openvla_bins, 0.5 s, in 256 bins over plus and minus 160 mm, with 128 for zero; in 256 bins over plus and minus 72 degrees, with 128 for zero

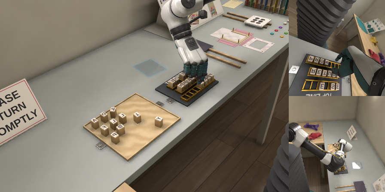R 167 -61 963, 3 80 61, 50 51 -70, 14, tips 15 27 125, 15 68 126, 6 43 72, -10 41 63, -21 39 57. Base. Camera 604, -3 -80 -60

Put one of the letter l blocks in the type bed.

78 147 106 131 190 175 36 128 128 128 128 128 128 128 128 129 128 128 130 128 128 129 128 128 128
